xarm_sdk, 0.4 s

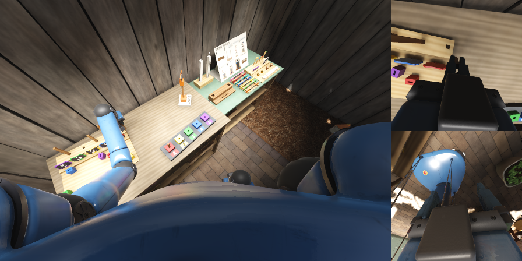R 150 -204 856, 0 0 -100, 0 -100 0, 94. L 605 414 927, 31 15 -94, 44 -90 0, 11. Base. Camera 95 -8 1648, 47 -7 -88, -14 -99 0
right.set_servo_cartesian([150.0, -204.0, 855.7, -180.0, -0.3, -0.1])
right.set_gripper_position(850)
left.set_servo_cartesian([605.3, 413.7, 926.5, 179.9, -20.0, 26.4])
left.set_gripper_position(101)
base.move(0.0, 0.0, 0.0)

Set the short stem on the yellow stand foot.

right.set_servo_cartesian([149.8, -204.5, 855.7, -179.9, -0.3, -0.1])
left.set_servo_cartesian([572.1, 317.0, 933.3, 179.9, -20.2, 29.2])
left.set_gripper_position(1)
